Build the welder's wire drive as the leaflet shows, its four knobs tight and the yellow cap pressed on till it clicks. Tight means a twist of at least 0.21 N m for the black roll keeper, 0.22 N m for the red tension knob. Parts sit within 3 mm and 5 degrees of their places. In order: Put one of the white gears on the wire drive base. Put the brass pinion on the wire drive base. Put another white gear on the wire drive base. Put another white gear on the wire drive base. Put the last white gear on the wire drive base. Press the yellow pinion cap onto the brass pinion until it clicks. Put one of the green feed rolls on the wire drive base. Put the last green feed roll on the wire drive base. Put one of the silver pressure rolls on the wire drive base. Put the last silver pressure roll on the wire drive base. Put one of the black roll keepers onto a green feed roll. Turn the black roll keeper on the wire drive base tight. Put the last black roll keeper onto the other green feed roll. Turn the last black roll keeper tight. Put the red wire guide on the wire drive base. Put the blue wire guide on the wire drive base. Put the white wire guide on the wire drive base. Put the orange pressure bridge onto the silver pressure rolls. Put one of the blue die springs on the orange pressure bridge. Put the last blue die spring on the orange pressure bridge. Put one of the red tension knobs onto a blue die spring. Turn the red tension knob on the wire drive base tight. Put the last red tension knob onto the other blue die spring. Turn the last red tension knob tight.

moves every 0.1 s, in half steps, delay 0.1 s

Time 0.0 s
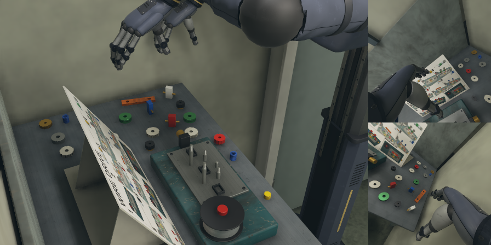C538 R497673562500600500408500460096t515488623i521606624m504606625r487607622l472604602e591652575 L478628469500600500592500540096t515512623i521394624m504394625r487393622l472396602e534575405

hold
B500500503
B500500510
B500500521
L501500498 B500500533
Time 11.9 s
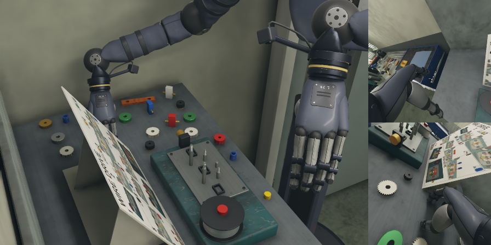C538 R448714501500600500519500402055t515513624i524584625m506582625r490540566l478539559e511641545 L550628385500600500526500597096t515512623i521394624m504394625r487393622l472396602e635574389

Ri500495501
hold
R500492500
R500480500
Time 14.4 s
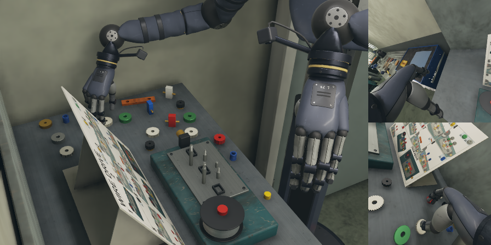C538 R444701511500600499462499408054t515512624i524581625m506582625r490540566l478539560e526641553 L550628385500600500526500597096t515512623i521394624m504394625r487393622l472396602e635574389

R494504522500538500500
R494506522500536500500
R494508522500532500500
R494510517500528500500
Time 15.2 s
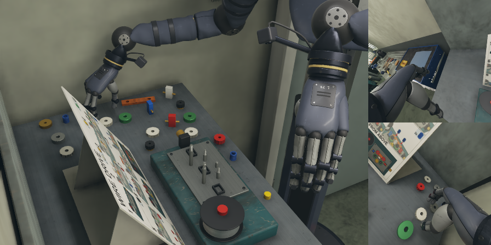C538 R441705520499600499426499432054t515512624i524581625m506582625r490540566l478539560e534645550 L550628385500600500526500597096t515512623i521394624m504394625r487393622l472396602e635574389

hold
hold
R501512502
R501524502500502500500t500505500i500497500m500497500r500500499l501500499
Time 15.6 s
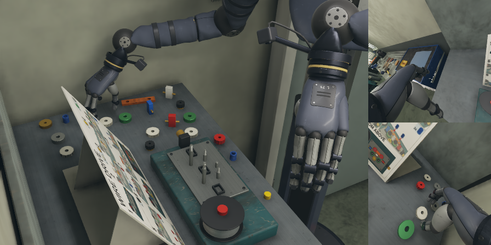C538 R441706520500600500425500434054t515512624i524581625m506582625r490540566l478539560e535645550 L550628385500600500526500597096t515512623i521394624m504394625r487393622l472396602e635574389

R501532502t500502500r500501500l501500500
R501532502t500505500i500497500r500500499l500500499
R502524499t500502500i500497500m500497500r500500501l500500501
R500516500t500504500r500500499l500499500
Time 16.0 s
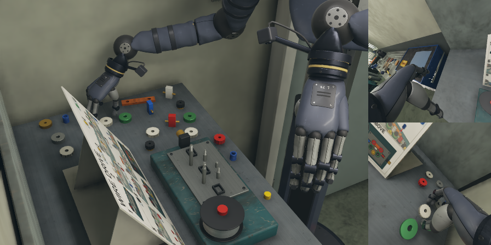C538 R441712520500600500424500435048t515515624i524578625m506579625r490540566l479539559e534646548 L550628385500600500526500597096t515512623i521394624m504394625r487393622l472396602e635574389

Rt500510499i499494500m500494499r500500498l500500498
R500502500t500502500i500498500m500498500r500500499l501500500
Rt500507499i500495499m500496499r500500499l500501499
Rt501512498i500492499m500493499r500500497l500501498
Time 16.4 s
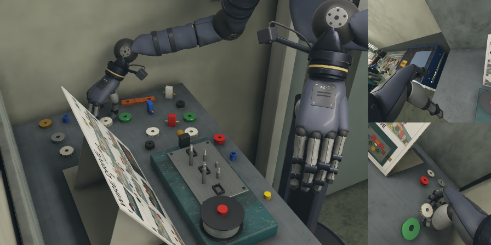C538 R441714520500600500424500435036t515523624i523574625m506574625r490540564l479539558e534647547 L550628385500600500526500597096t515512623i521394624m504394625r487393622l472396602e635574389

Rt501515497i499491499m500491498l501500497
Rt501511498i499494499m500495499r500500497l501501498
Ri499493499m500495499r500500497l501501498
Rt501509498l500500498
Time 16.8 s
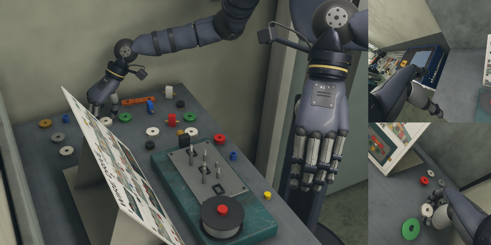C538 R441714520500600500424500435032t515524624i523572625m506571625r490540561l479540556e534647547 L550628385500600500526500597096t515512623i521394624m504394625r487393622l472396602e635574389

Rr500500497l500500498
R501498502t501511498m500494499r500501497l500500498
R501484502t500510498m500496499l500501498
R502464499i500494499l500501498
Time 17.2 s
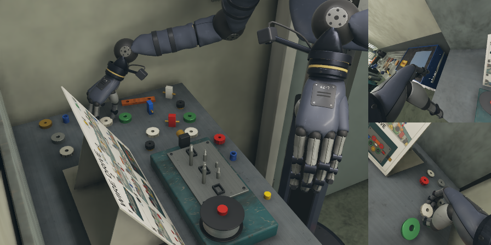C538 R441714520500600500424500435032t515524624i524571625m506571625r490541558l479540553e534647547 L550628385500600500526500597096t515512623i521394624m504394625r487393622l472396602e635574389

R508450493500496500500r500501499
R517444483500492500500t501510498l500501499
R534442465500484500500e522490513
R549444449500478500500r499501499
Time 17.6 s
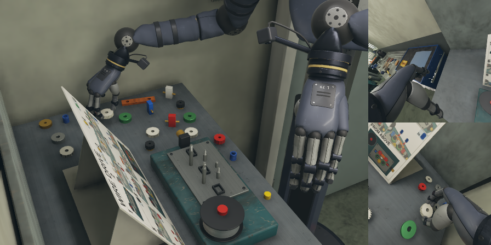C538 R444703518500600500427500432032t515524624i524571625m506571625r490542557l478542551e536644551 L550628385500600500526500597096t515512623i521394624m504394625r487393622l472396602e635574389

R559450438500472500500t502512497m500495498
R565456431499468498500t502514497i498493498m500494498
R568460428499468498500t502515496i498492498m500493498
R570464427499468498500r500501500
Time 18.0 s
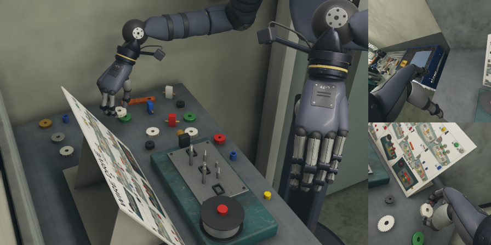C538 R457693504500600500443500418031t515524624i524571625m506571625r490542556l478542551e542642553 L550628385500600500526500597096t515512623i521394624m504394625r487393622l472396602e635574389

R569468425497466499500
R569470425497466499500
R571470425500466500500e501502497
R571472425500466500500e496506495
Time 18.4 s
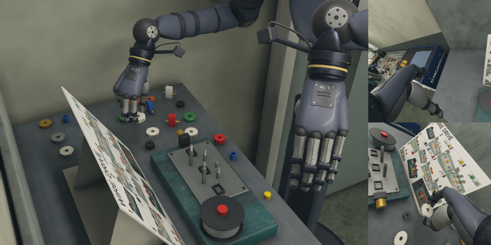C538 R470687491500600500462500408031t516524624i523571625m506571625r490543556l478542551e544640555 L550628385500600500526500597096t515512623i521394624m504394625r487393622l472396602e635574389

R571474425499466498500t501512497i499493498m500495498e484504498
R571474423499466498500t501514497i499492498m500494498e457486517
R571476423500466500500t501515497m500493498e443480518
R571480425499466498500
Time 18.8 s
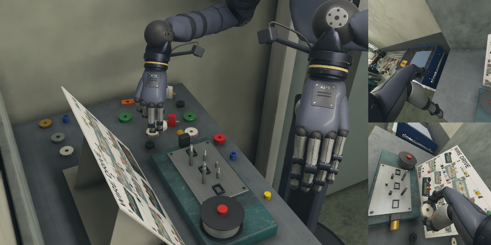C538 R487680473499600500489500401031t516524624i523571625m506570625r490543556l478542551e540640556 L550628385500600500526500597096t515512623i521394624m504394625r487393622l472396602e635574389

R571482425499466498500
R573484424497466499500e443516471
R569490425498466501500t501513497i499493499m500494499
R563500432500470500500t501515496i499492499m500494498
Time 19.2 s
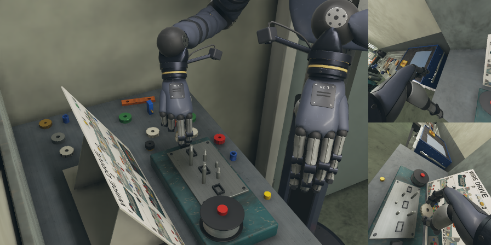C538 R503677457499600500514500401031t516524624i523571625m506570625r490543556l478542551e529641553 L550628385500600500526500597096t515512623i521394624m504394625r487393622l472396602e635574389

R552510445499476498500
R538520459499482498500
R524524478499488498500m499493498
R512520491t501513497i499492498m499494498
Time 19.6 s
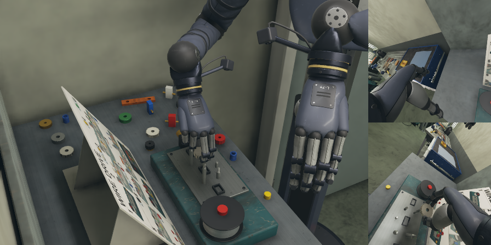C538 R513680446500600500531500405031t516525624i523571626m506571625r490543556l478542551e521646544 L550628385500600500526500597096t515512623i521394624m504394625r487393622l472396602e635574389

R503512497t500511497i500493498m500495498
Rt500509498i500494499m500496499
R500500500
Rt501510498i499495499
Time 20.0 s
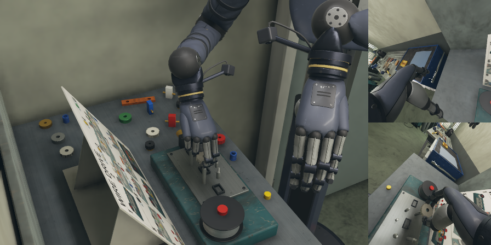C538 R514682445500600500532500405032t515524624i524571625m506571625r490543556l478542551e521647543 L550628385500600500526500597096t515512623i521394624m504394625r487393622l472396602e635574389

hold
R502502499
R502506499
R500510500
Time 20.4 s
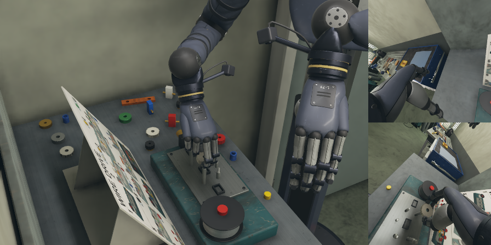C538 R514682445500600500531500405032t515524624i524571625m506571625r490543556l478542551e521647543 L550628385500600500526500597096t515512623i521394624m504394625r487393622l472396602e635574389

R500510500
R500510500
R500510500
R502510499
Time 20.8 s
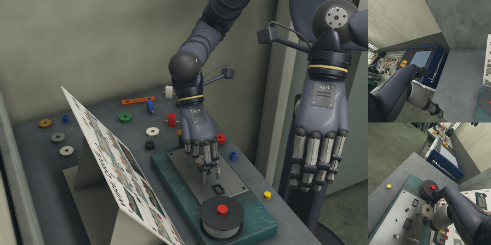C538 R514684445500600500531500405032t515524624i524571625m506571625r490543556l478542551e522647543 L550628385500600500526500597096t515512623i521394624m504394625r487393622l472396602e635574389

R502510499
R500506500
hold
hold
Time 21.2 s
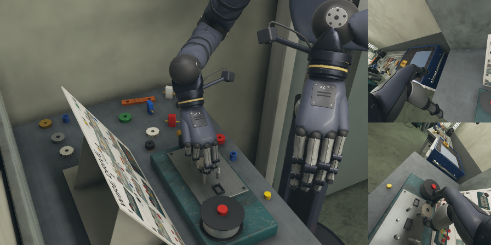C538 R514686445500600500531500405032t515524624i524571625m506571625r490543556l478542551e522647543 L550628385500600500526500597096t515512623i521394624m504394625r487393622l472396602e635574389

R500512500
R500526500
R500538500
R500542500
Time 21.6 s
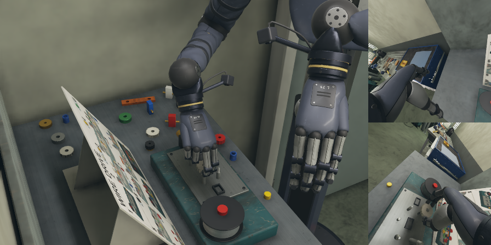C538 R514690445500600500531500405032t515524624i524571625m506571625r490543556l478542551e523647543 L550628385500600500526500597096t515512623i521394624m504394625r487393622l472396602e635574389

R500542500e516506498
R500538500
R500530500
R500520500t501508499i499496499m500497499
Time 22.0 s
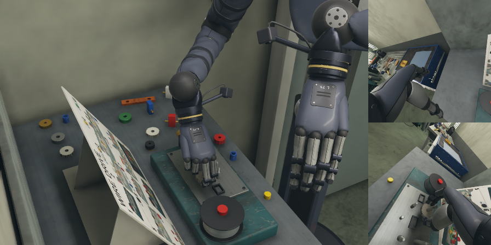C538 R514698445500600500531500405032t515524624i524571625m506571625r490543556l478542551e526648543 L550628385500600500526500597096t515512623i521394624m504394625r487393622l472396602e635574389

R501510502t500503500i500499500m500499500
Rt500499500i500501500m500501500
Rt500498500i500502500m500502500
Rt500497500i500503500m500503500
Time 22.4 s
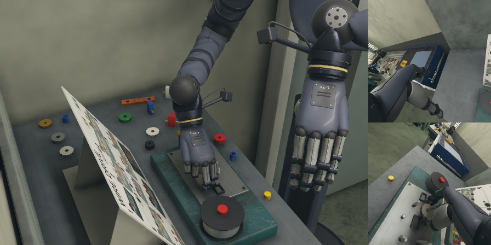C538 R514700445500600500531500405034t515523624i524572625m506572625r490543556l478542551e526648543 L550628385500600500526500597096t515512623i521394624m504394625r487393622l472396602e635574389

Rt500497500i500503500m500503500
Rt500497500i500502500m500502500r500499501l500499501
Rr500500503l500500503
Rr500498506l500499504
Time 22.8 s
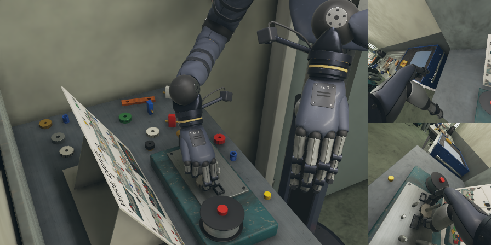C538 R514700445500600500531500405041t515520624i524575625m506575625r490542557l478541552e526648543 L550628385500600500526500597096t515512623i521394624m504394625r487393622l472396602e635574389

Rt500499500r500499503l501498506
Rr500497504
Rr500498503l500500502
Rr500499503l500500502
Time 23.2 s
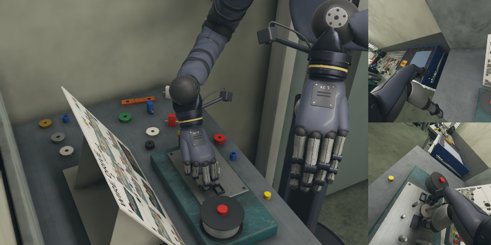C538 R514700445500600500531500405041t515519624i524575625m506575625r490540562l478539558e526648543 L550628385500600500526500597096t515512623i521394624m504394625r487393622l472396602e635574389

R502498499r500500502
R502486499
R500470500r500501502
R500456500
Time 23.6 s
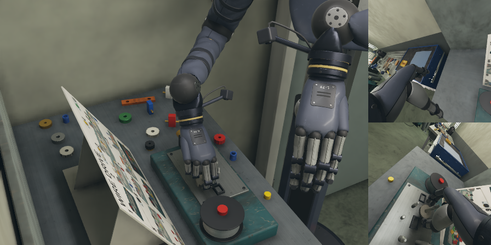C538 R514698445500600500531500405042t515519624i524575625m506575625r490540565l478540559e526648543 L550628385500600500526500597096t515512623i521394624m504394625r487393622l472396602e635574389

R500450500
R500450500
R500456500e493500498
R500468500
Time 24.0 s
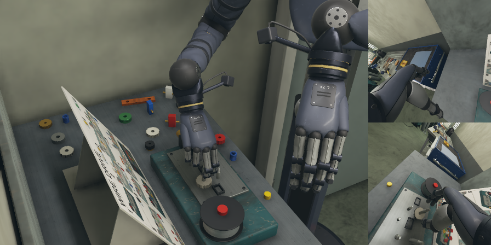C538 R514689445500600500531500405042t515519624i524575625m506575625r490540566l478540559e523647543 L550628385500600500526500597096t515512623i521394624m504394625r487393622l472396602e635574389

R500478500
hold
R500496500
hold
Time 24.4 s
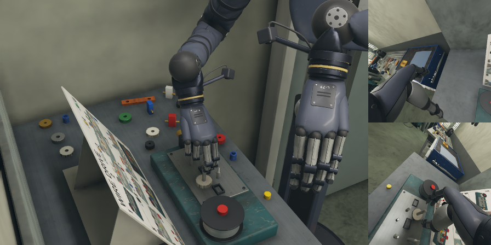C538 R514684445500600500531500405042t515519624i524575625m506575625r490540566l478540559e522647543 L550628385500600500526500597096t515512623i521394624m504394625r487393622l472396602e635574389

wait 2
Rt500496501i499505501m500496498
Rt500487502i497514502m499483488
Rt500477500i495524500m499470468
Rt501475498i493524497m500475459
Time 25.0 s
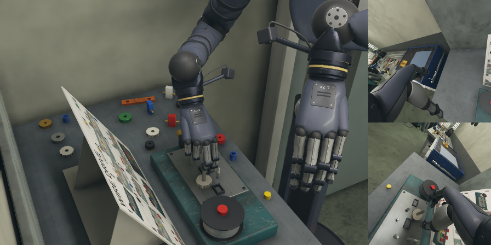C538 R514684445500600500531500405049t515510626i522586627m505563617r490540566l478540559e522647543 L550628385500600500526500597096t515512623i521394624m504394625r487393622l472396602e635574389

Rt500482497m501487467
Rt500491498
Rt500497499m501499494
Ri499501500m500500495
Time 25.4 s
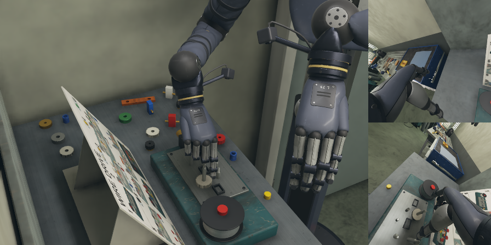C538 R514684445500600500531500405071t515488623i516605624m506543578r490540566l478540559e522647543 L550628385500600500526500597096t515512623i521394624m504394625r487393622l472396602e635574389

R500498500t500503501i499491501
R498482507501502502500t500512502i499488502
R493466516499508503500t500516500i500488501
R485460532500518504500i500488492
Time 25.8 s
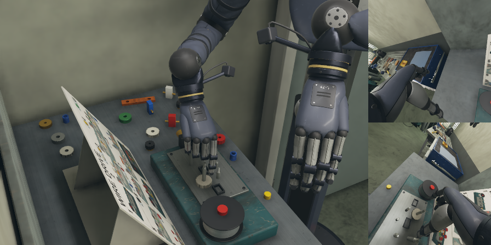C538 R514683446500600500531500405063t515492624i515597625m506543574r490540566l478540559e522647543 L550628385500600500526500597096t515512623i521394624m504394625r487393622l472396602e635574389

R476464548500526504500t500508495i500489489
R465472559498532507500t501509489i501488483
R458478564499536509500t501510484i500497492e566470547
R453484566499538509500t500504491i501497494e561466545
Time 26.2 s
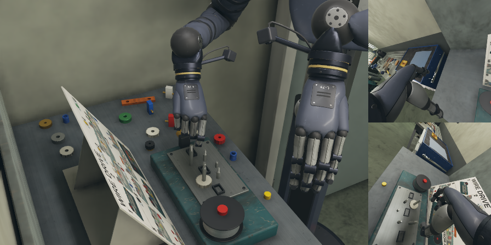C538 R508675455496600499514500401039t515508620i515581614m506543574r490540566l478540559e529642552 L550628385500600500526500597096t515512623i521394624m504394625r487393622l472396602e635574389

R450490563501538508500t500504493e541456548
R444494561501538508500t499502501i500497499r500500499e535460540
R442498559501538508500t500502497i500499499r500499500
R439502558504538509500t499501500i500497499r500500499
